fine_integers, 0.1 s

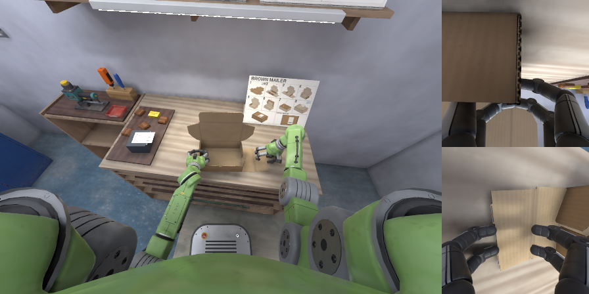R 510 -234 14, 0 39 -92, 0 92 39, 51, tips 19 -35 131, 18 32 130, -18 32 130, -18 -35 131. L 513 130 65, 83 -2 -56, 3 100 0, 5, tips 19 9 129, 18 -12 128, -18 -5 132, -18 5 133. Base. Head 0 57. Camera 85 15 775, 55 -1 -83, 0 -100 1
50988,-23401,1377,-64,-30758,-6312,5122,1871,-3533,13096,1842,3189,13047,-1842,3173,13038,-1842,-3521,13104,51269,13030,6454,271,21590,-174,495,1875,926,12890,1842,-1169,12831,-1842,-511,13199,-1842,486,13252,0,0,0,16,9946

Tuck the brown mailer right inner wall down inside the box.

50947,-23119,1765,-66,-30209,-8419,3531,1770,-2977,12994,1842,3149,13059,-1842,3173,13042,-1842,-3075,13048,51313,12902,6299,231,21608,-209,50,1870,248,12494,1842,-543,12476,-1842,1192,12099,-1842,-1251,12168,-3,6,2,10,9930
